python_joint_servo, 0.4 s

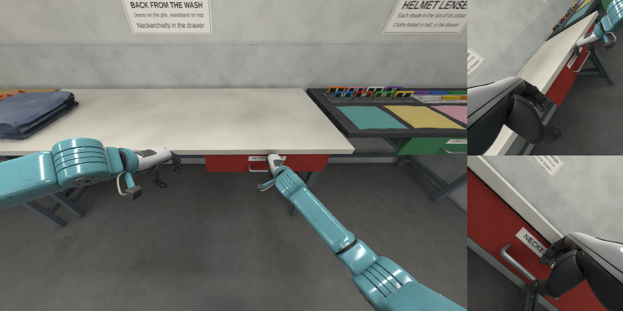R joints 40 16 -34 86 -14 -47 46, 680 -155 750, 47 0 -88, 88 0 47, 38, tips 15 23 124, 21 71 125, 4 79 126. L joints 82 64 -74 130 48 -59 48, 512 188 896, 16 -8 -98, -89 42 -18, 43, tips 15 -18 125, 21 -75 126, 4 -75 126. Torso joints 207. Base. Head 0 42. Camera 195 0 1266, 74 0 -67, 0 -100 0
right.servo_j([0.691, 0.277, -0.602, 1.494, -0.236, -0.812, 0.802])
right.gripper.move(0.038)
right.move_thumb(0.015, 0.023, 0.124)
right.move_index(0.021, 0.071, 0.125)
right.move_middle(0.004, 0.079, 0.126)
left.servo_j([1.426, 1.111, -1.283, 2.267, 0.846, -1.027, 0.837])
left.gripper.move(0.043)
left.move_thumb(0.015, -0.018, 0.125)
left.move_index(0.021, -0.075, 0.126)
left.move_middle(0.004, -0.075, 0.126)
torso.move(0.207)
base.move(0.000, 0.000, 0.000)
head.move(0.000, 0.736)

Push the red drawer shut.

right.servo_j([0.633, 0.365, -0.605, 1.757, -0.155, -0.985, 0.762])
right.gripper.move(0.044)
right.move_thumb(0.015, 0.018, 0.124)
right.move_index(0.021, 0.077, 0.125)
right.move_middle(0.005, 0.076, 0.126)
left.servo_j([1.426, 1.110, -1.284, 2.267, 0.845, -1.028, 0.837])
head.move(0.000, 0.738)
